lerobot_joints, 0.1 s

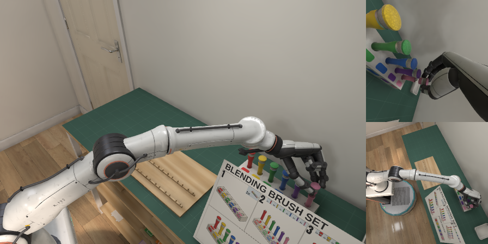R joints 11 57 45 -60 37 -10, 929 -304 143, 8 -75 -65, 100 9 2, 20, tips 21 45 176, 34 86 178, 8 86 178, -14 61 79, -31 60 72. Torso joints 450. Camera 307 -573 856, 37 69 -62, 86 -50 -4
{"j1.pos": 10.9, "j2.pos": 57.1, "j3.pos": 45.1, "j4.pos": -60.0, "j5.pos": 37.3, "j6.pos": -10.2, "grip.pos": 14, "thumb_x.pos": 21.4, "thumb_y.pos": 45.0, "thumb_z.pos": 176.3, "index_x.pos": 34.0, "index_y.pos": 86.1, "index_z.pos": 177.6, "middle_x.pos": 8.0, "middle_y.pos": 85.9, "middle_z.pos": 178.4, "ring_x.pos": -14.3, "ring_y.pos": 60.7, "ring_z.pos": 79.2, "little_x.pos": -31.2, "little_y.pos": 59.8, "little_z.pos": 72.3, "t1.pos": 449.6}

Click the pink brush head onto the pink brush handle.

{"j1.pos": 10.9, "j2.pos": 57.8, "j3.pos": 44.5, "j4.pos": -60.0, "j5.pos": 37.2, "j6.pos": -10.1, "grip.pos": 3, "thumb_x.pos": 24.5, "thumb_y.pos": 71.5, "thumb_z.pos": 167.7, "index_x.pos": 31.9, "index_y.pos": 73.5, "index_z.pos": 173.1, "middle_x.pos": 7.5, "middle_y.pos": 70.5, "middle_z.pos": 171.6, "ring_x.pos": -14.8, "ring_y.pos": 60.5, "ring_z.pos": 79.5, "little_x.pos": -30.3, "little_y.pos": 59.1, "little_z.pos": 73.0, "t1.pos": 449.6}
